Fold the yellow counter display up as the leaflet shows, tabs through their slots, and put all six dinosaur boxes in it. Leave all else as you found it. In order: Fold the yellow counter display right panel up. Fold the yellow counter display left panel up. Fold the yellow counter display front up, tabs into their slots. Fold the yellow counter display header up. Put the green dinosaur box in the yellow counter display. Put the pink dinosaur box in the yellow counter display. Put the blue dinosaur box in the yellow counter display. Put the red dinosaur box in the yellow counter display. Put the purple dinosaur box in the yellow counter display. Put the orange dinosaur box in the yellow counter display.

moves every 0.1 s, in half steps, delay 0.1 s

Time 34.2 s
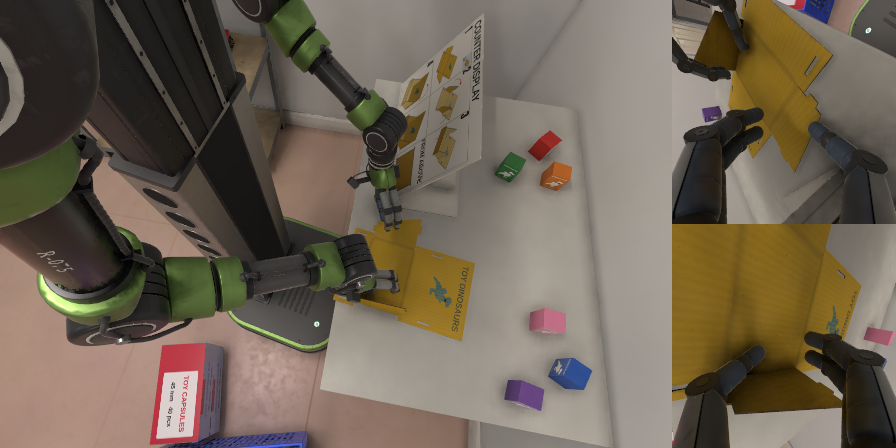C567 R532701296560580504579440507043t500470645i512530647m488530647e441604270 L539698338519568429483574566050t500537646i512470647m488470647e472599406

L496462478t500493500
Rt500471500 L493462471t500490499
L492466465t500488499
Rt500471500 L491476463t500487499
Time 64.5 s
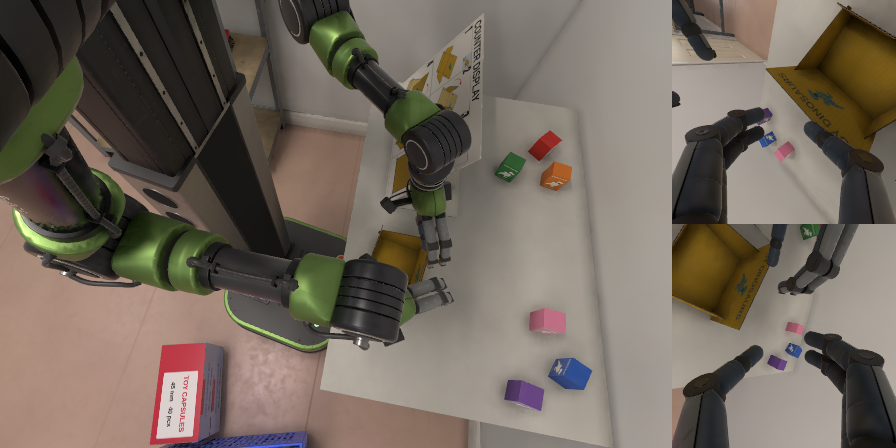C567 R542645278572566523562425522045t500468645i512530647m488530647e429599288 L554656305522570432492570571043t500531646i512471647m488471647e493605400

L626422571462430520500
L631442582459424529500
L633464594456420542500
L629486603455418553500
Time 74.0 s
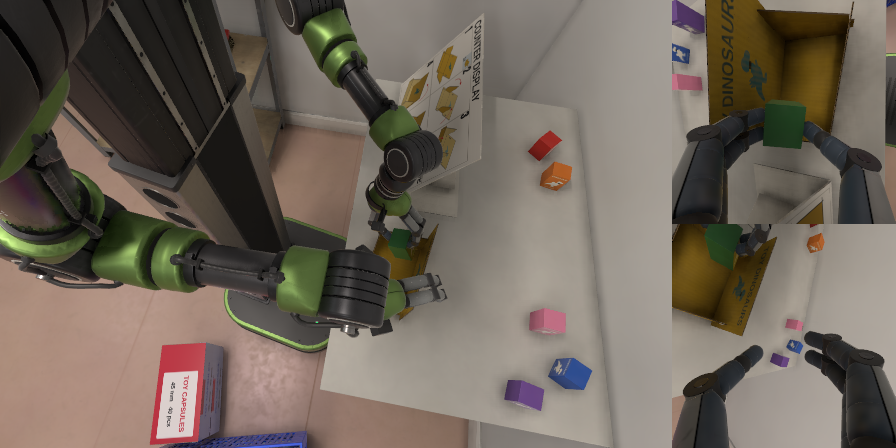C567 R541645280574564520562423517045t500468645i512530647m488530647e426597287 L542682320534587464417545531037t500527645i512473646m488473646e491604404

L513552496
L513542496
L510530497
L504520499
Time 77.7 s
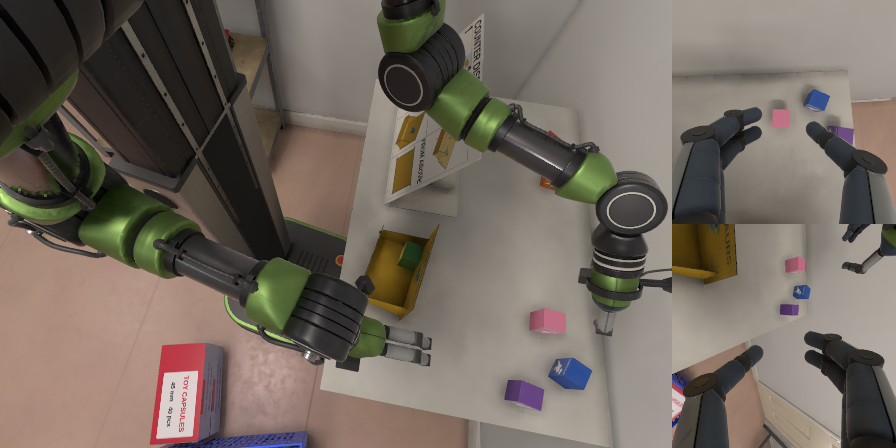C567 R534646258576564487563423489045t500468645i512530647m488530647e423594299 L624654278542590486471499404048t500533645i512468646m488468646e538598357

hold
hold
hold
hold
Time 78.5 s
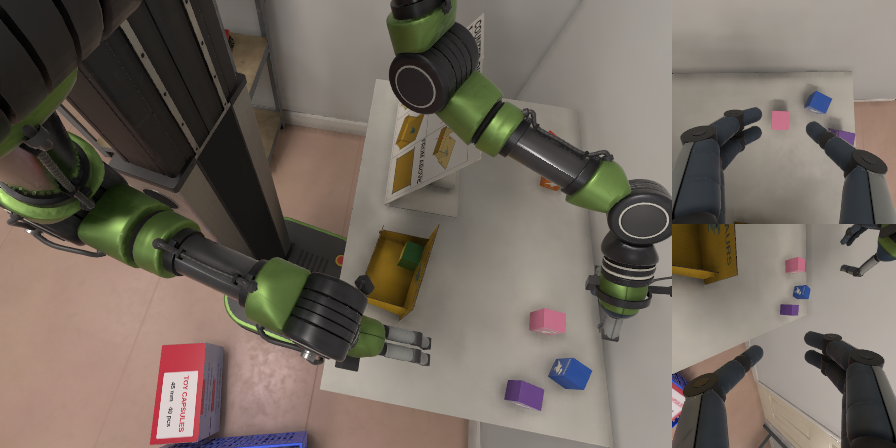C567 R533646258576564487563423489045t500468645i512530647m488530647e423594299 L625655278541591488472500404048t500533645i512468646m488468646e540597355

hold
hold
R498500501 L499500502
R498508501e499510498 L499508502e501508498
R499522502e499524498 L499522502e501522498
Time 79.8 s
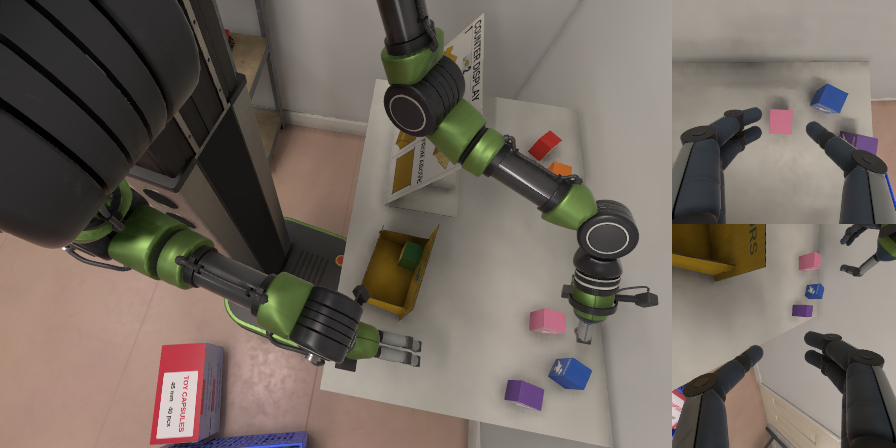C567 R534663259576564487563423489045t500468645i512530647m488530647e424609299 L625672278541591488472500404048t500533645i512468646m488468646e540611355

R498546501e502552499 L498546501e501550498
R498536501e502552499 L499536502e500552500
R498522501e502536499 Le500536500
L499508502
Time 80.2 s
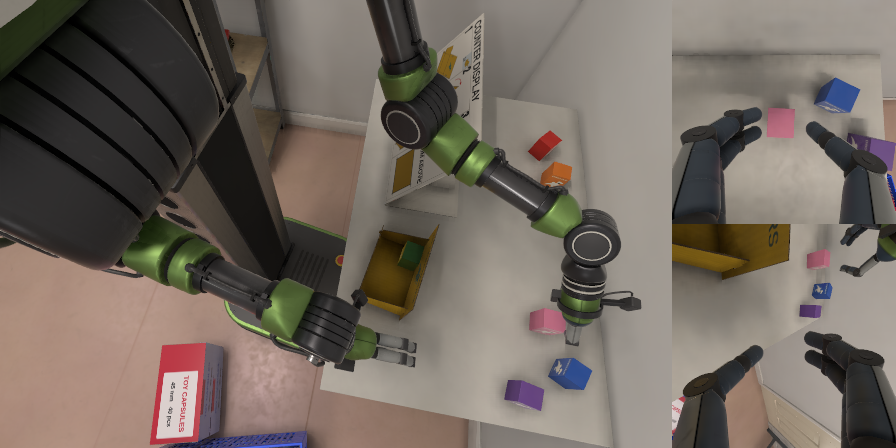C567 R533671259576564487563423489045t500468645i512530647m488530647e423619299 L625680278541591488472500404048t500533645i512468646m488468646e540621355

hold
hold
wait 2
L498500501500498500500
L498506501
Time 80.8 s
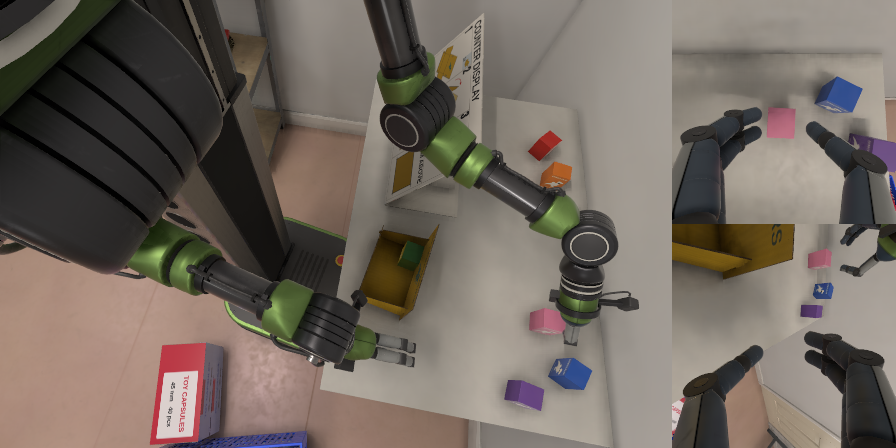C567 R533671259576564487563423489045t500468645i512530647m488530647e423620299 L625680278541591488472500404048t500533645i512468646m488468646e540622355

L498520501
L501534502
L499530502
hold
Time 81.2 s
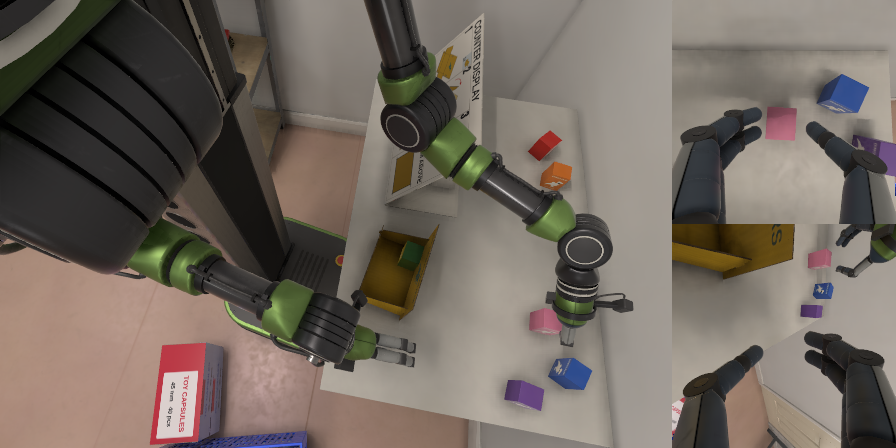C567 R533671259576564487563423489045t500468645i512530647m488530647e423620299 L625684278541591489473500404048t500533645i512468646m488468646e540621355

L498504501500500500500
hold
hold
hold
hold
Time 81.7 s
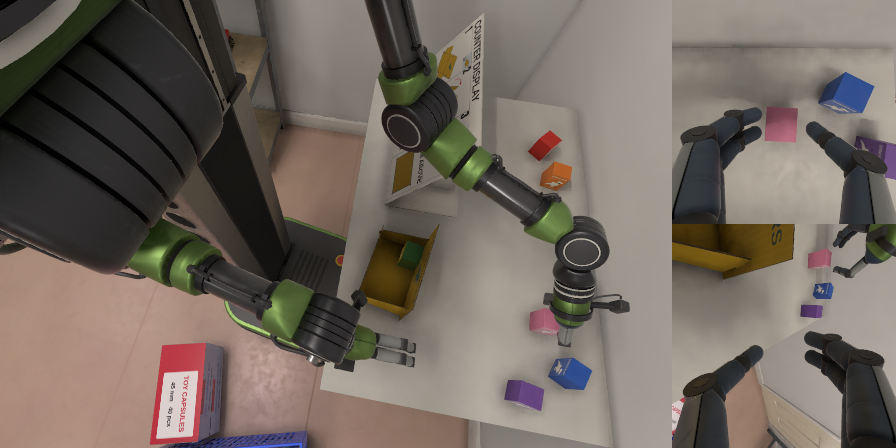C567 R533671259576564487563423489045t500468645i512530647m488530647e423620299 L625685278541591489473500404048t500533645i512468646m488468646e541621355

L499512504500498500500t500504500i500496500m500496500
L497526505500496500500
L497538505500496500500m500496500
L497538503i500498500
L499534502
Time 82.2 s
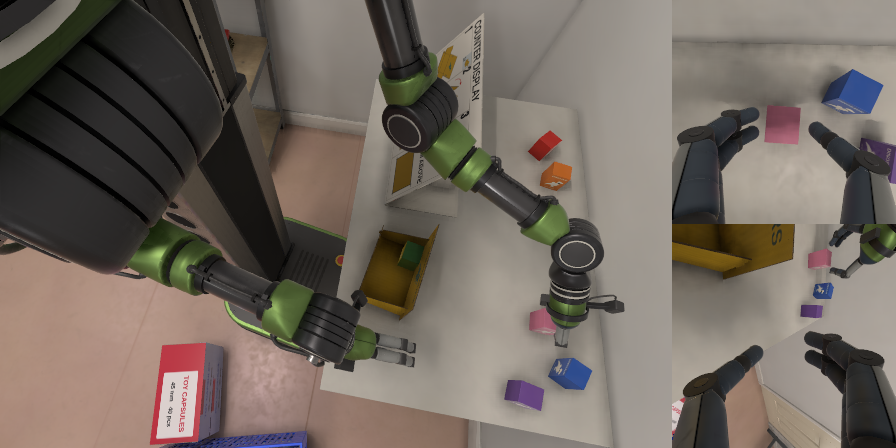C567 R533671259576564487563423489045t500468645i512530647m488530647e423620299 L625689278541591490475500403055t500536645i512465646m488465646e541621354

L499526502
hold
hold
hold
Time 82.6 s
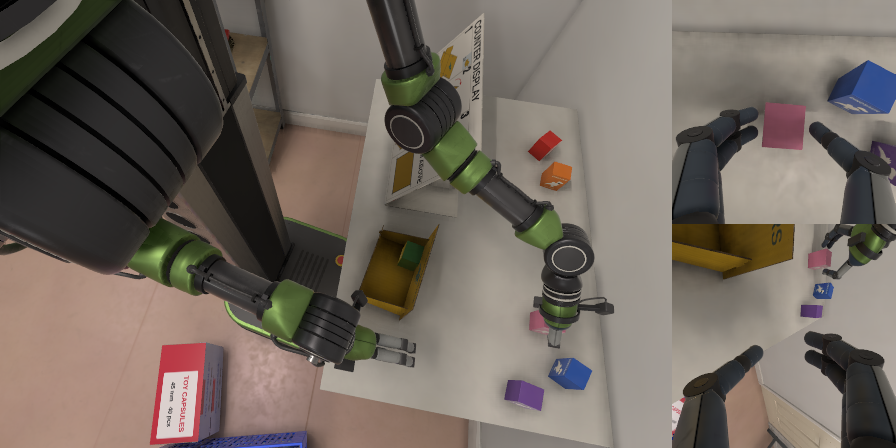C567 R534671259576564487563423489045t500468645i512530647m488530647e423620299 L625694278541591490475500403056t500537645i512464646m488464646e542620353

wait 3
L498498501
hold
hold
Lt500492500i500508500m500508500
Lt500498500i500501500m500501500
Lt500495500i500504500m500504500
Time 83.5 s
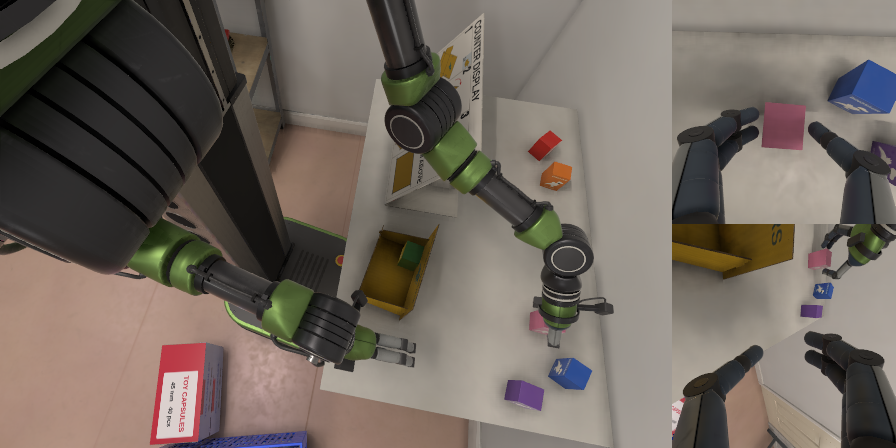C567 R534671259576564487563423489045t500468645i512530647m488530647e423620299 L625694278541591490475500403050t500534645i512467647m488467647e542620353

Lt500496500i500505500m500505500
Li500505500m500505500
Lt500496500i500505500m500505500
Lt500500501i500501500m500501500
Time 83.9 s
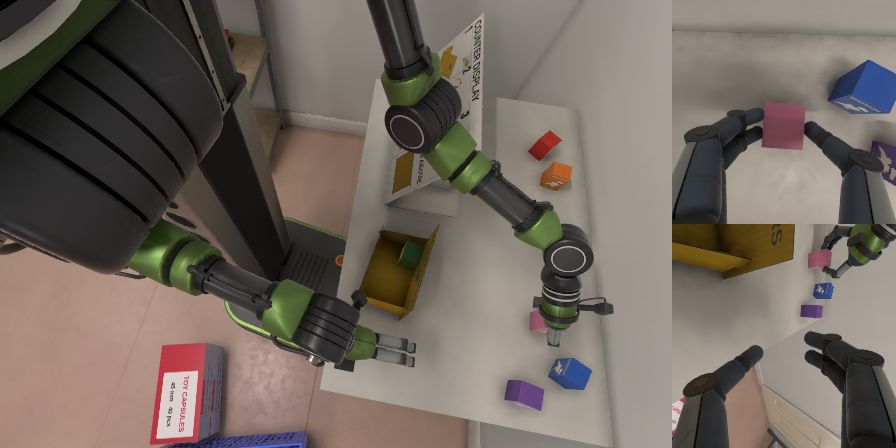C567 R534671259576564487563423489045t500468645i512530647m488530647e423620299 L625694278541591490475500403041t500529645i512472647m488472647e542620353

Lt500496499i500503499m500503499
Lt500492498i500506499m500506499
Lt500489497i500508498m500508498
L499494502
L499488502i500509498m500509498
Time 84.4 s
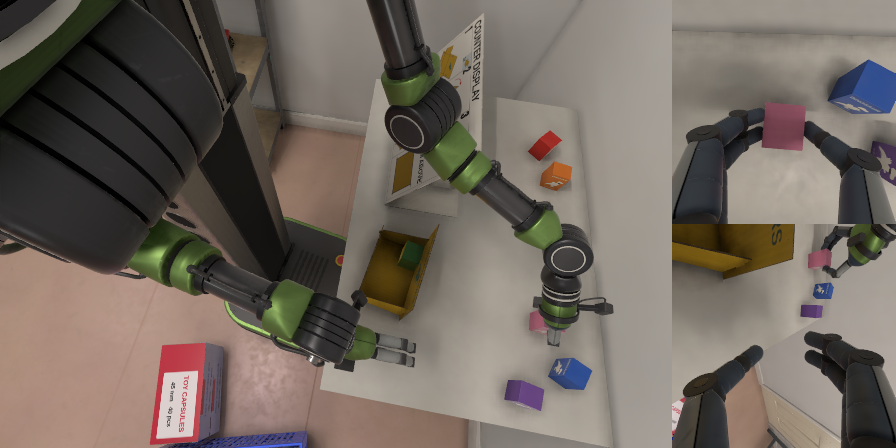C567 R534671259576564487563423489045t500468645i512530647m488530647e423620299 L625694278541591490475500403037t500527645i512473646m488473646e542620353

L491474505494500495500t500490498
L478456509488500489500
L453432516477500480500
L425406527467500472500
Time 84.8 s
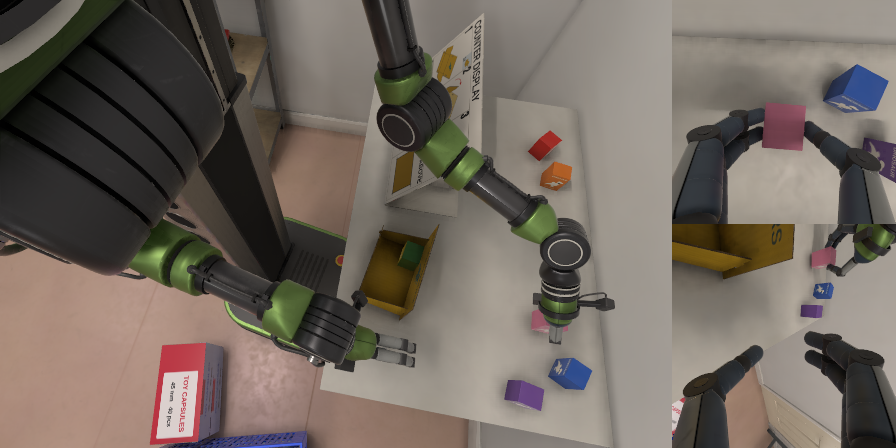C567 R534671258576564487563423489045t500468645i512530647m488530647e423620299 L622688279546588484475496403037t500527645i512473646m488473646e535625359

L400390536459500467500
L387384542456500463500
L382388544457500463500
L380394545462502465500
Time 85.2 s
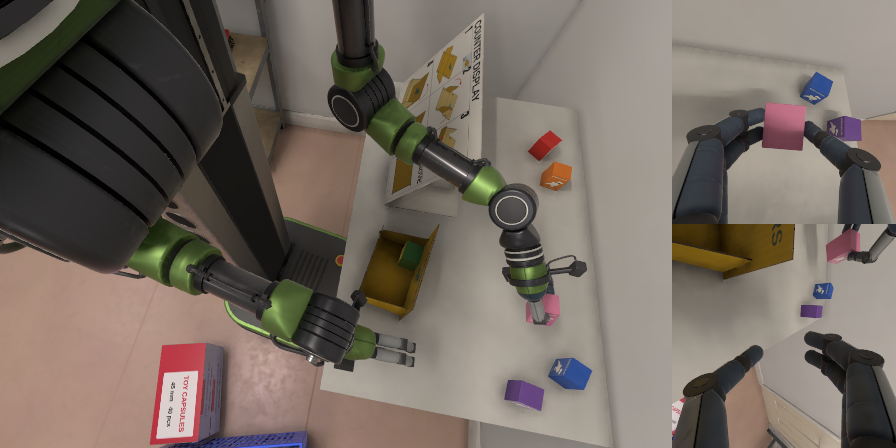C567 R533671259576564487563423489045t500468645i512530647m488530647e423620299 L607671284560573467473480406037t500527645i512473646m488473646e517632373

L378400545473512466500
L373404544491526463500
L368412546513544461500
L360420548534558460500
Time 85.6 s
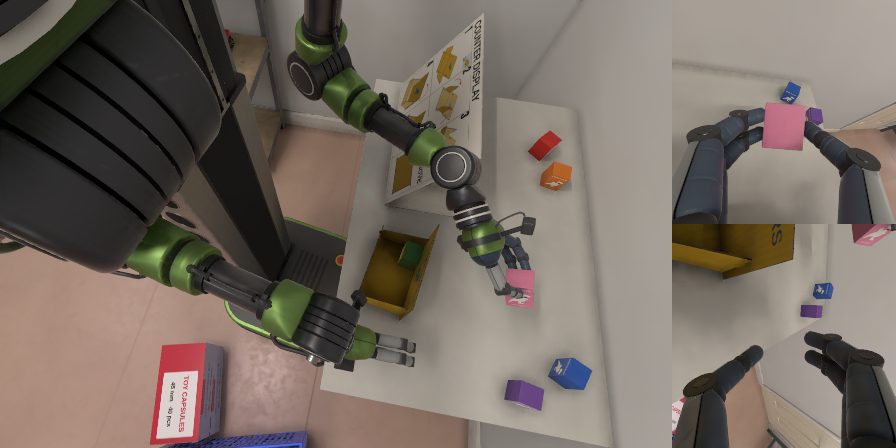C567 R533671259576564487563423489045t500468645i512530647m488530647e424620299 L583652292569554451456478413037t500527645i512473646m488473646e492631396

L360434548551568462500
L365452545564576464500
L377476541572580470500
L389496540574584476500
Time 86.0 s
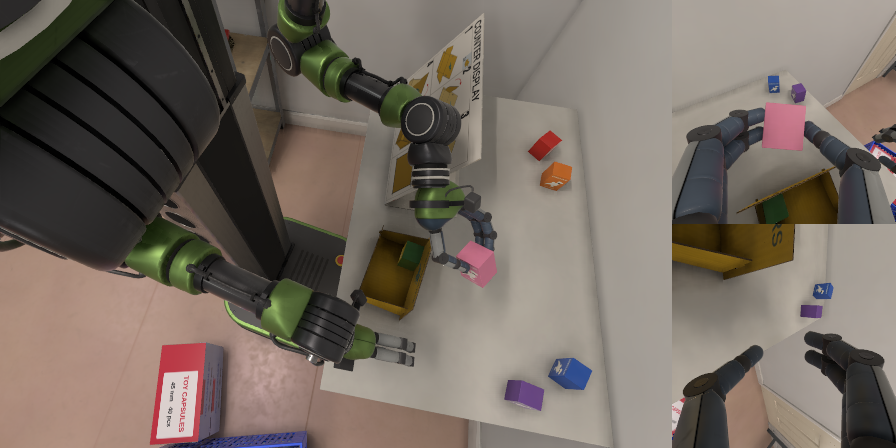C567 R533671259576564487563423489045t500468645i512530647m488530647e424620299 L562643299560556443426512434037t500527645i512473646m488473646e486628404

L398524537573586478500
L402558536568590482500
L414598532560586484500
L434634524546578486500
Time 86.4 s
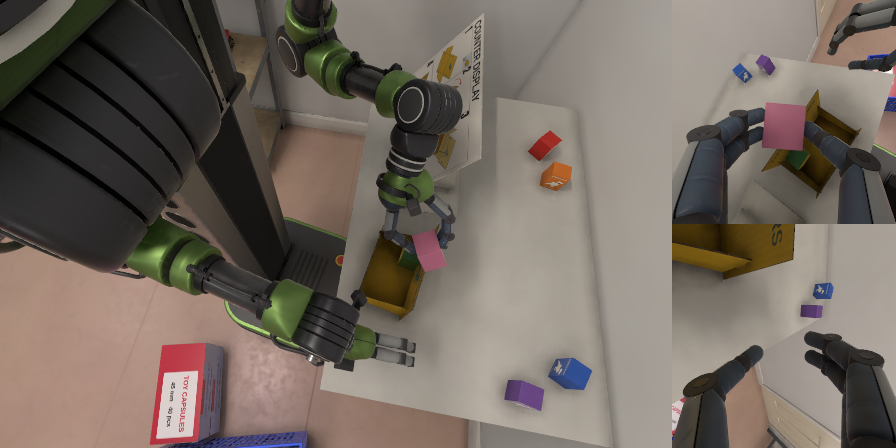C567 R533671259576564487563423489045t500468645i512530647m488530647e424620299 L544648305540573444409541489037t500527645i512473646m488473646e490629404

L457644515529562487500
L478622509516544491500
L491584505508526493500
L497544503
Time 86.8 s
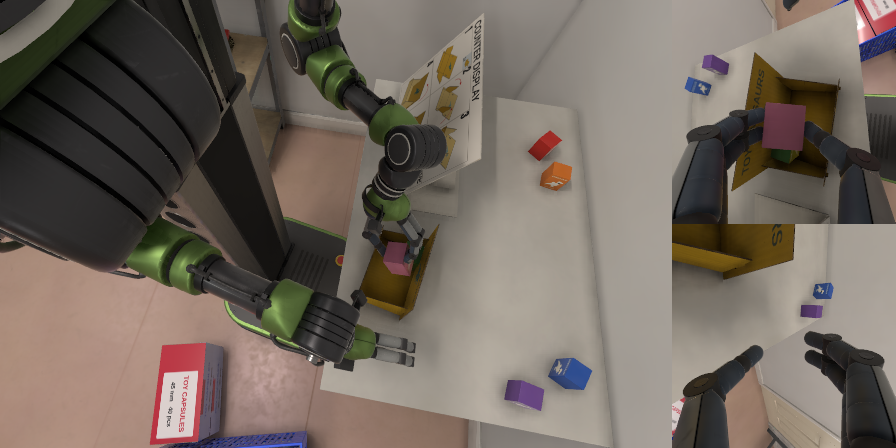C567 R533671259576564487563423489045t500468645i512530647m488530647e424620299 L537671307526580445416547527037t500527645i512473646m488473646e491629405

hold
hold
hold
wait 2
L502500499
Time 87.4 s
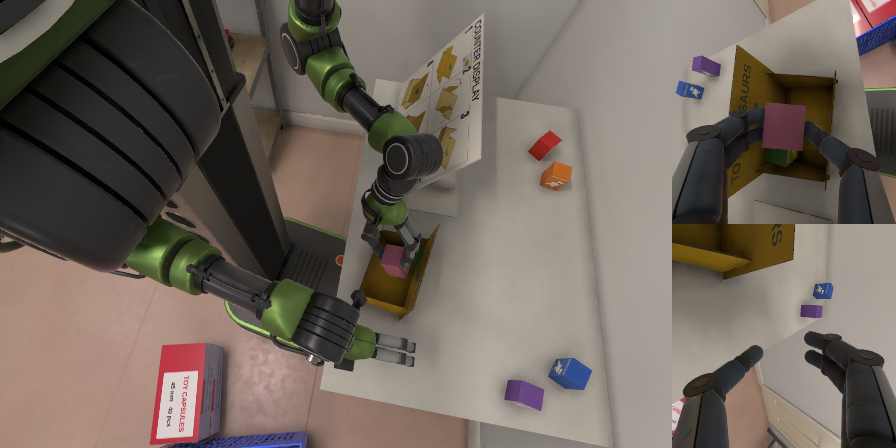C567 R533671259576564487563423489045t500468645i512530647m488530647e424620299 L536674308525580446417547530037t500527645i512473646m488473646e491629406

hold
hold
hold
L501512502501502502500
L503528503500502506500
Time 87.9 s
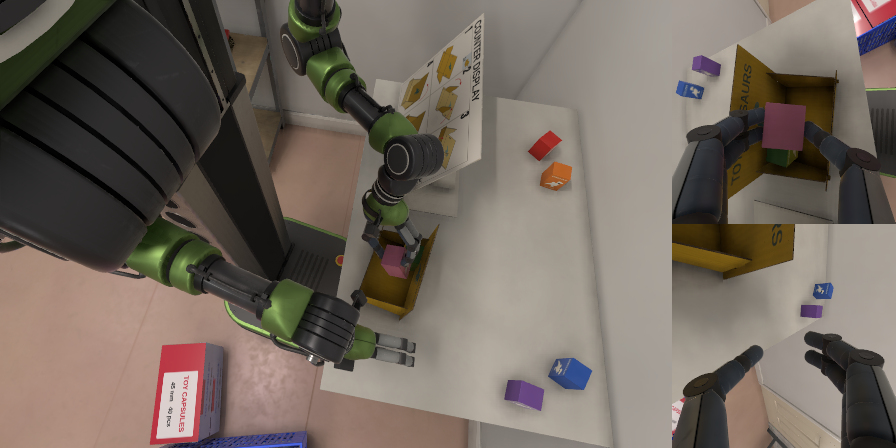C567 R533671259576564487563423489045t500468645i512530647m488530647e424620299 L537675308525580446417547530037t500527645i512473646m488473646e491629405

L505546503
L506556500
L510562497
L511562495
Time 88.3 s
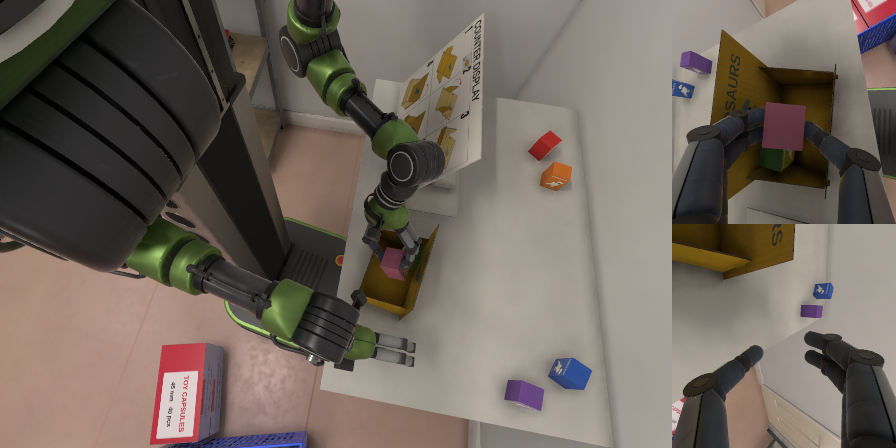C567 R533671259576564487563423489045t500468645i512530647m488530647e424620299 L537681308523581445416545531037t500527645i512473646m488473646e491630404

L513554494
L513542494
L510528497
L504518501
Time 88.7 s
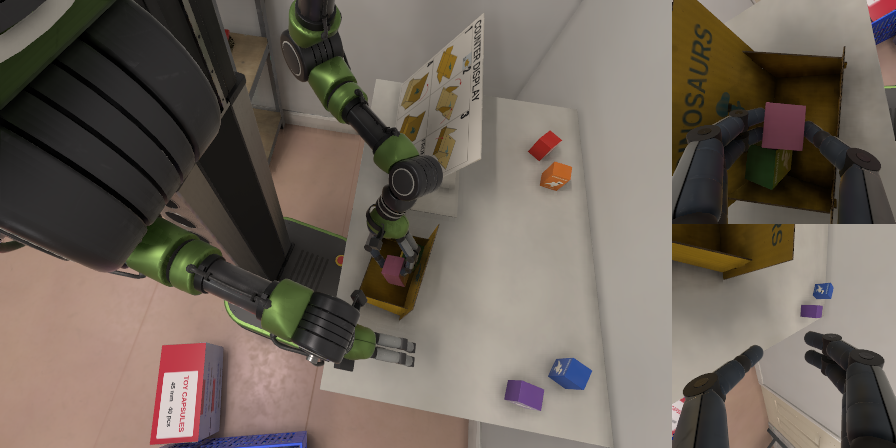C567 R533671259576564487563423489045t500468645i512530647m488530647e424620299 L540691307523581445416545531037t500527645i512473646m488473646e492630402

L501510502
hold
hold
hold
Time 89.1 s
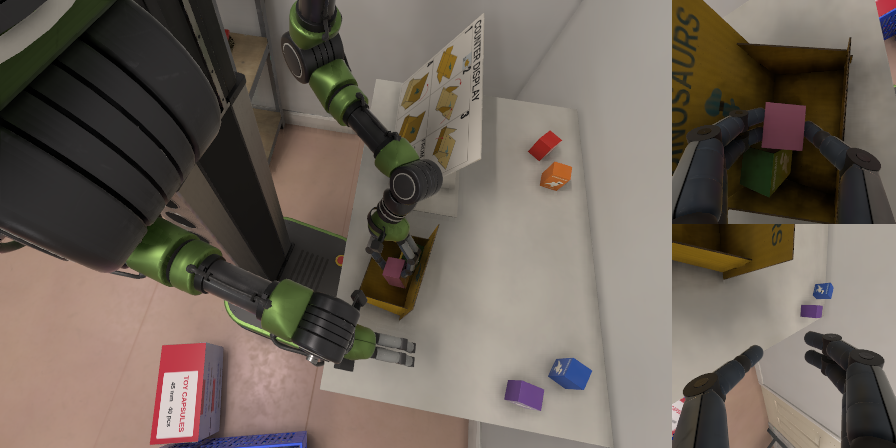C567 R533671259576564487563423489045t500468645i512530647m488530647e424620299 L540693307523581445416545531037t500527645i512473646m488473646e492630401

hold
R512492498484482511500 Lt500493498i500506499m500506499
R530488497468462520500 L500500500t500498500i500502500m500502500
R571490493454444528500 Lt500501500i500499500m500499500
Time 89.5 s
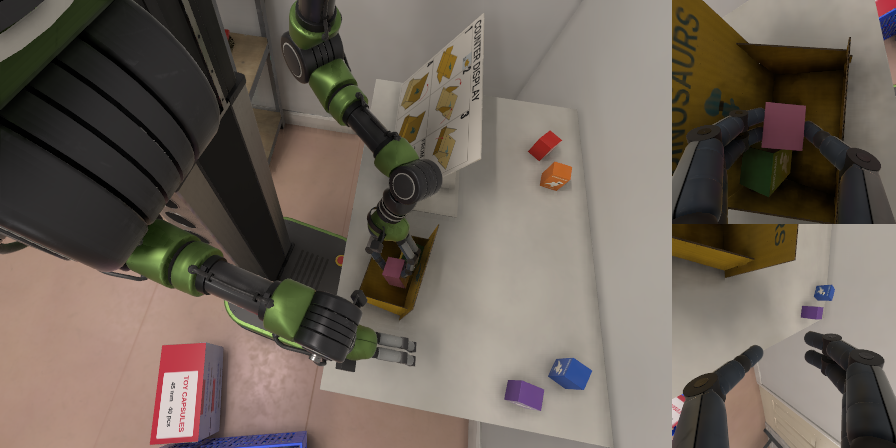C567 R534670259574566488566425496045t500468645i512530647m488530647e424620298 L540693307523581445416545531037t500527645i512473646m488473646e492630401

R608498490447432533500 Lt500502500i500498500m500498500
R636506488443424534500 Lt500503500i500497500m500497500
R649510488445418533500 L500500500t500503500i500497500m500497500
R653514489447414533500 L498492501t500503500
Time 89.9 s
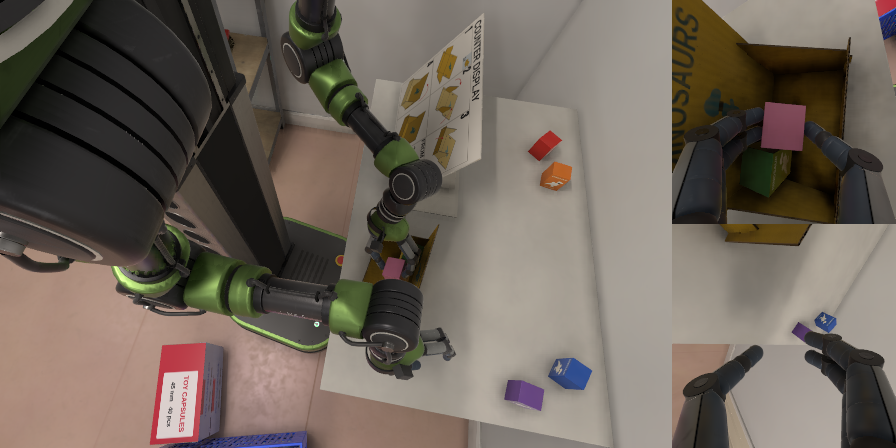C567 R552671257565576495569444546045t500468645i512530647m488530647e441629285 L540693307523581445416545531043t500530645i512470647m488470647e492630401

R655514489450410530500 L494482502t500503500
R655516487454408528500 L493462504i500499500m500499500
R653516487459406525500 L491444505i500499500
R653518487463404524500 L492426502501496498500m500499500
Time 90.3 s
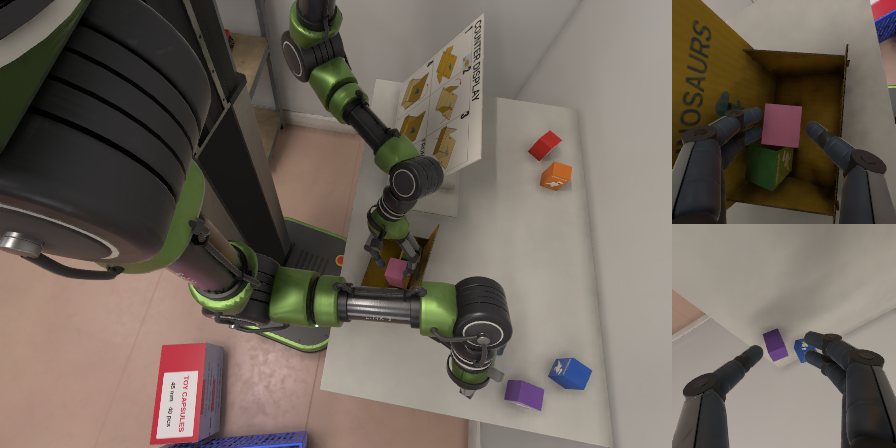C567 R579674255550586503539475589045t500468645i512530647m488530647e470633279 L540689307523581445416545531047t500533645i512468647m488468646e492630402

R653520487467402521500 L497412503502492493500
R652522485470400519500 L503382511501486483500
R650522486474398516500 L516356526500478473500
R648524485479398515500 L536356552498466459500
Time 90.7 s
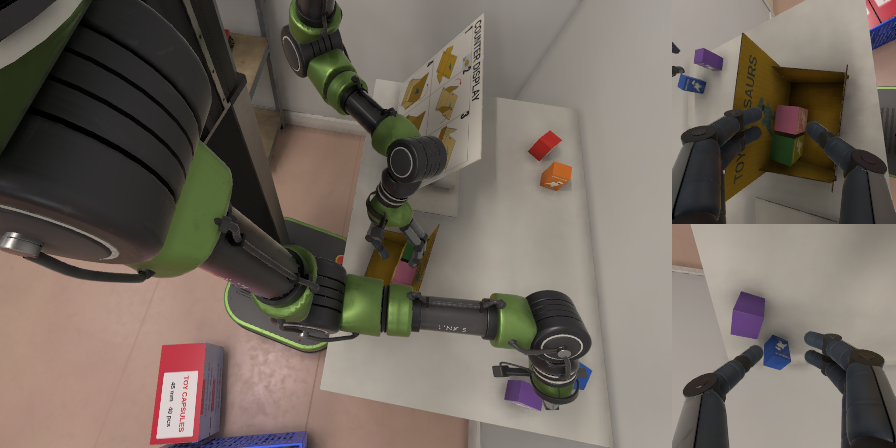C567 R606678253533594510484495599045t500468645i512530647m488530647e495629276 L540673308531580448417549527048t500533645i512468647m488468646e492630404

R640526487484398511500 L562380575494454445500
R609526488490406509500 L594428589492444438500
R574524490493416506500 L621470589489440436500
R538518495496444501500 L640508570496442445500
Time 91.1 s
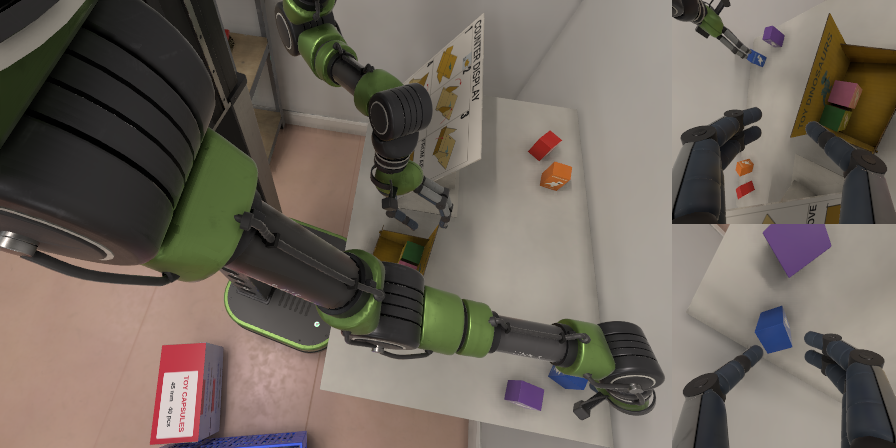C567 R628683251517597516431499573045t500468645i512530647m488530647e520616270 L553654321565563459432573504048t500533645i512468647m488468646e488626415

L650532547502450460500
L653546516513464481500
L657554494521480502500
L654558470528490517500
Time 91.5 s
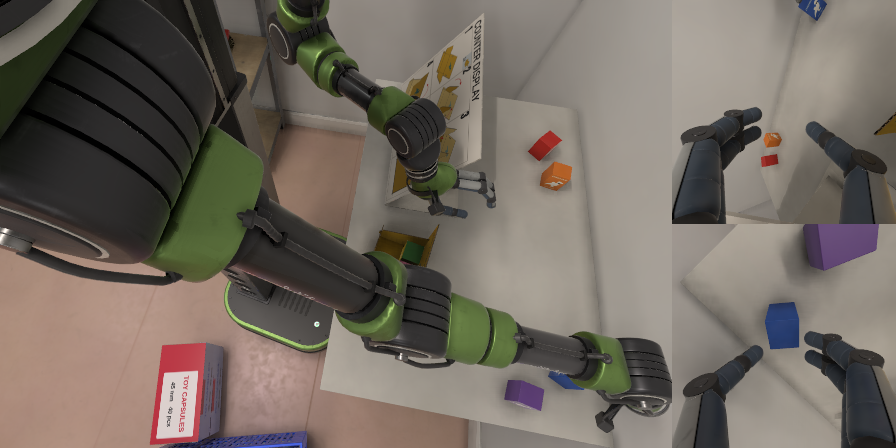C567 R632685251514597518419500559045t500468645i512530647m488530647e527611268 L582660328585549483449585491048t500533645i512468647m488468646e487629404

L644558457530496524500
L607548459526498524500
L566536470520500519500
L527520486
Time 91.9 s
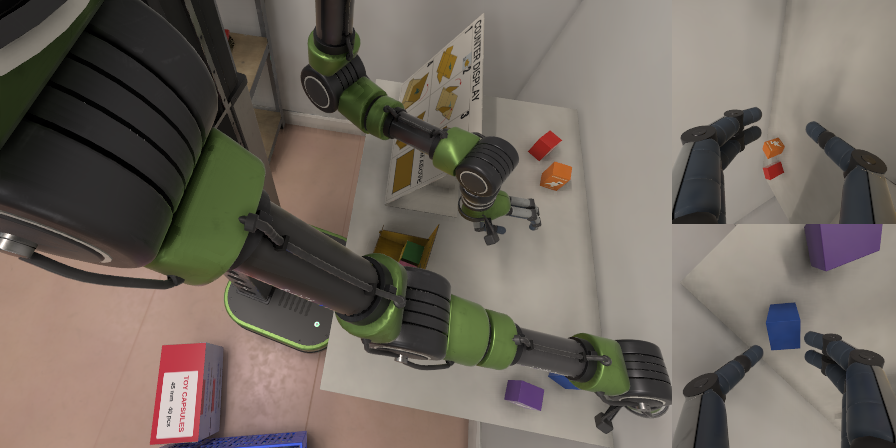C567 R632685250514597518419500559045t500468645i512530647m488530647e527611268 L602669322579561492439579502048t500533645i512468647m488468646e503633386

hold
L500500500
hold
hold
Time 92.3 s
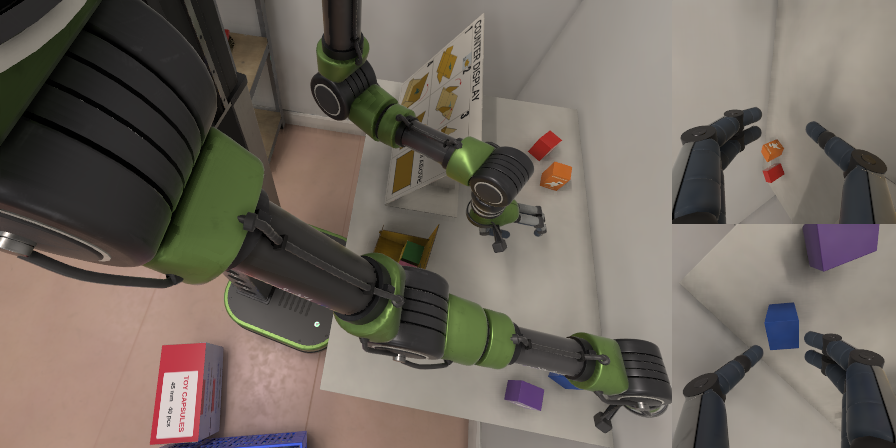C567 R631685251514597518420500559045t500468645i512530647m488530647e526611268 L604671321577564494437577505048t500533645i512468647m488468646e508633381

hold
R499512502t500494500i500506500m500506500
R498526507500502500500
R498536507
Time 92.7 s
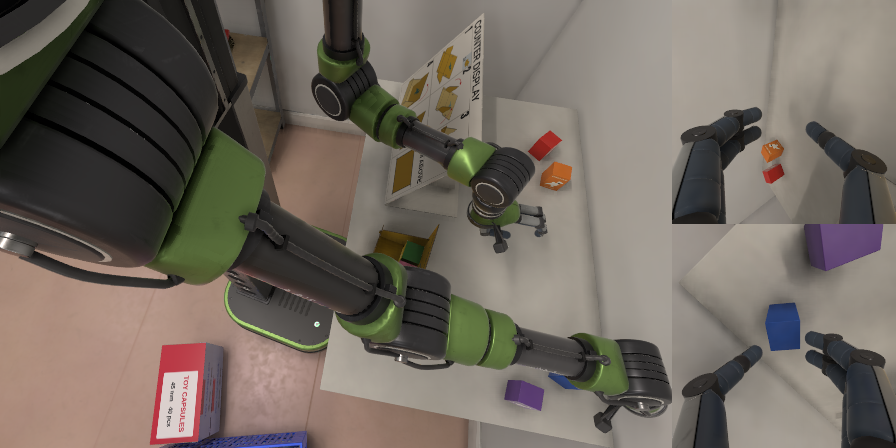C567 R632687251514597518420500560053t500464645i512534647m488534647e527611268 L604671321577564494436577505048t500533645i512468647m488468646e508633381

R497538505
R499532502
R498524501
hold
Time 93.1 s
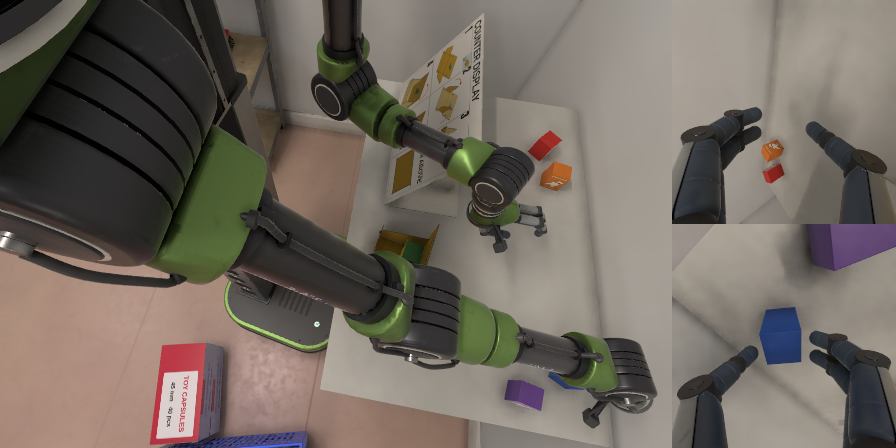C567 R632692252514597518420500560057t500462645i512536647m488536647e529609268 L604671321577564494436577505048t500533645i512468647m488468646e508633381

R496504501
hold
hold
R498498501
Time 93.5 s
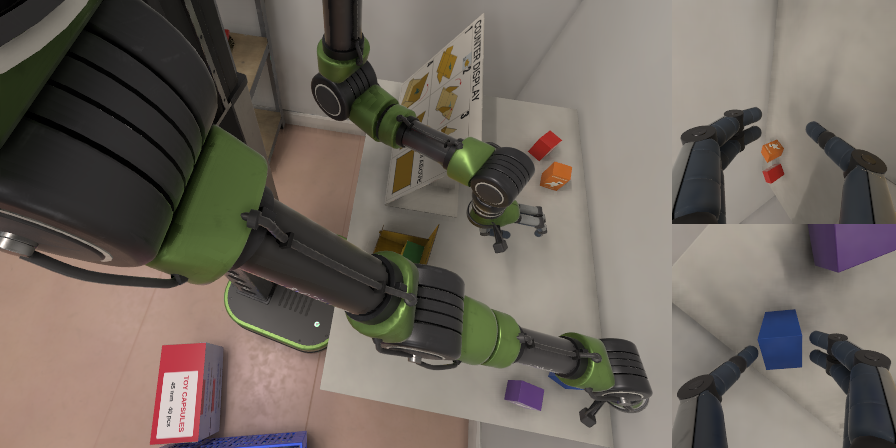C567 R632694252514597518420500560057t500462645i512536647m488536647e530608267 L604671321577564494436577505048t500533645i512468647m488468646e508633381

Rt500504500i500496500m500496500
Rt500511500i500489500m500489500
Rt500504500i500497500m500497500
Rt500502500i500497500m500497500
Rt500501500i500499500m500499500
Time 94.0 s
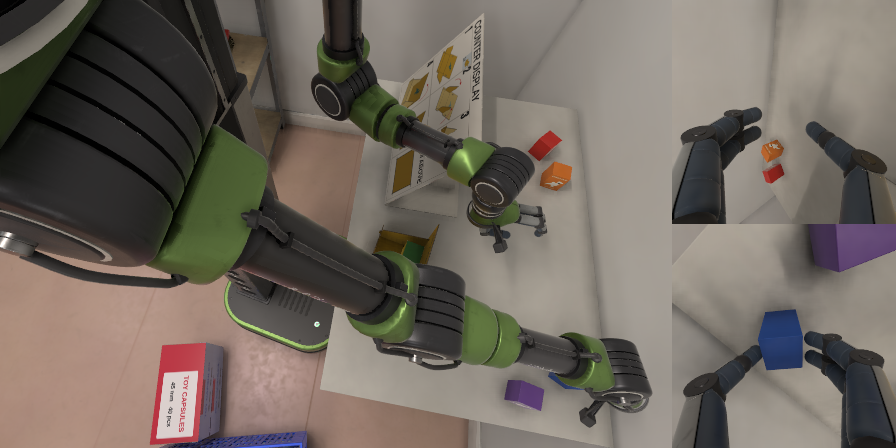C567 R632694252514597518420500560043t500469646i512530647m488530647e530608267 L604671321577564494436577505048t500533645i512468647m488468646e508633381

Rt500506499i500495499m500495499
Rt500503500i500496500m500496500
Rt500502499i500497499m500497499
Rt500505499i500495499m500495499
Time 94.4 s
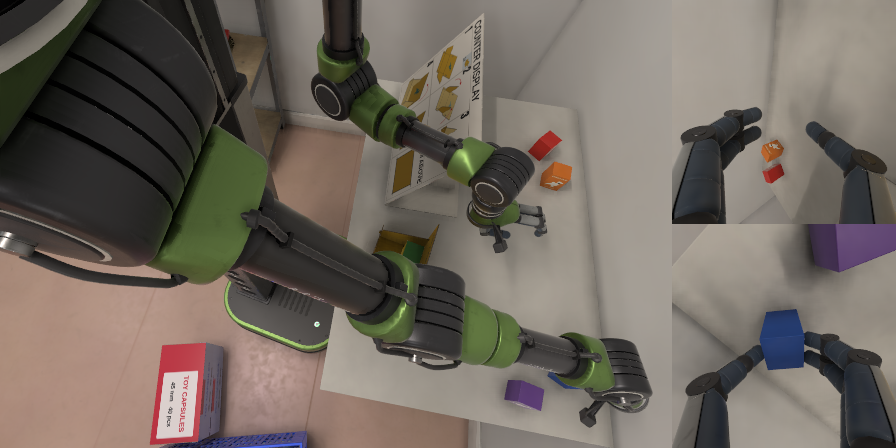C567 R632694252514597518420500560040t500471645i512528647m488528647e530608267 L604671321577564494436577505048t500533645i512468647m488468646e508633381

Rt500510497i500493498m500493498
R498496501t500511497i500493498m500493498
R498490501i500492498m500492498
R495482504
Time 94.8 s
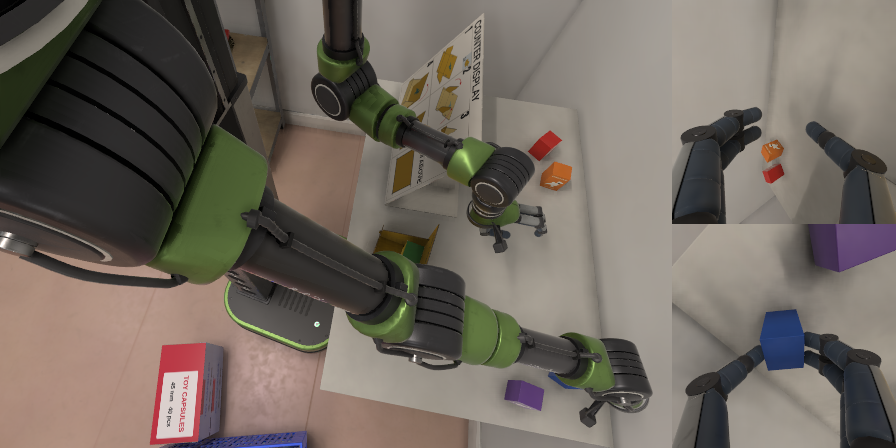C567 R632694252514597518420500560037t500473644i512527646m488527646e530608267 L604671321577564494436577505048t500533645i512468647m488468646e508633381

R484470517499498490500
R471458534496494480500
R446446558494492473500
R426436574494492466500 L496498501
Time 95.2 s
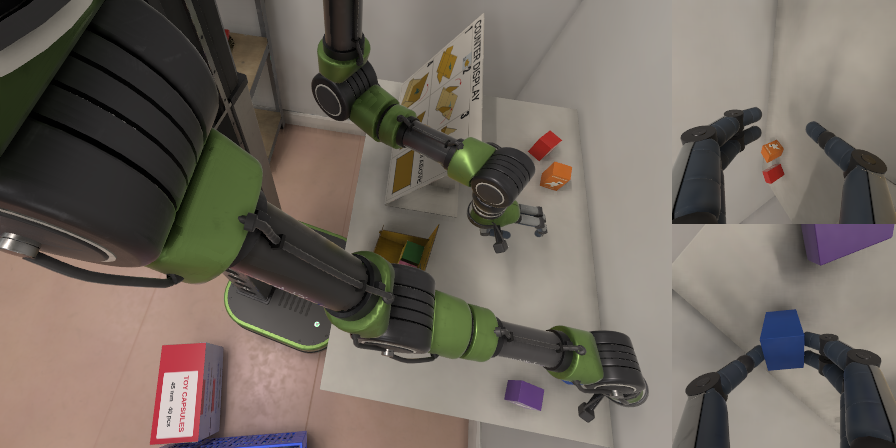C567 R628687256522596517419509558037t500473644i512527646m488527646e517618271 L604671321577564494436577505048t500533645i512468647m488468646e508633381

R408432588493492464500
R397428589492492461500
R389424590492492461500
R382424586491492463500
